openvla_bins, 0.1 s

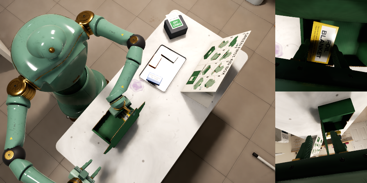R -212 364 1110, 45 -37 81, -80 -58 18, 45. L -78 118 1256, 12 41 91, -73 65 -19, 53. Base. Camera 2093, -1 -30 -95

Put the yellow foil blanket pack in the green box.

128 128 128 128 128 128 105 114 144 124 128 125 119 101 128 128 128
